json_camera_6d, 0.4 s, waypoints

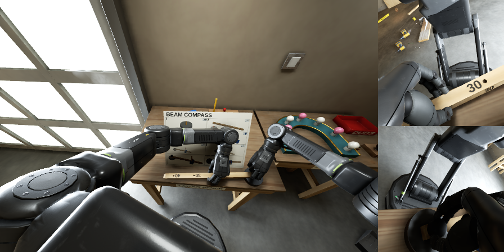R 326 226 607, 1 68 73, -65 57 -51, 24, tips 14 27 124, 24 66 125, 6 66 125, -10 40 63, -21 39 57. L 105 242 619, -27 66 70, 1 -72 69, 18, tips 16 -30 124, 24 -63 125, 6 -63 125, -10 -43 56, -22 -42 51. Base. Head 25 47. Camera 657, 0 -68 -73
{"right": {"position": [0.326, 0.226, 0.607], "rotation": [0.763, 0.466, -0.448, -0.646, 0.566, -0.512], "gripper": 0.024, "thumb": [0.014, 0.027, 0.124], "index": [0.024, 0.066, 0.125], "middle": [0.006, 0.066, 0.125], "ring": [-0.010, 0.040, 0.063], "little": [-0.021, 0.039, 0.057]}, "left": {"position": [0.105, 0.242, 0.619], "rotation": [-0.961, -0.194, -0.195, 0.007, -0.724, 0.689], "gripper": 0.018, "thumb": [0.016, -0.030, 0.124], "index": [0.024, -0.063, 0.125], "middle": [0.006, -0.063, 0.125], "ring": [-0.010, -0.043, 0.056], "little": [-0.022, -0.042, 0.051]}, "base": [0.000, 0.000, 0.000], "head": [0.436, 0.821]}

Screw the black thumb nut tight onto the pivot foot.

{"right": {"position": [0.326, 0.227, 0.607], "rotation": [0.029, 0.735, -0.678, -1.000, 0.029, -0.011], "gripper": 0.009, "thumb": [0.019, 0.061, 0.111], "index": [0.021, 0.050, 0.120], "middle": [0.006, 0.049, 0.118], "ring": [-0.010, 0.040, 0.058], "little": [-0.020, 0.040, 0.054]}, "left": {"position": [0.104, 0.242, 0.619], "rotation": [-0.964, -0.187, -0.187, 0.007, -0.726, 0.688], "gripper": 0.004, "thumb": [0.019, -0.055, 0.115], "index": [0.022, -0.052, 0.121], "middle": [0.005, -0.052, 0.120], "ring": [-0.011, -0.042, 0.056], "little": [-0.022, -0.042, 0.051]}, "base": [0.000, 0.000, 0.001], "head": [0.436, 0.821]}
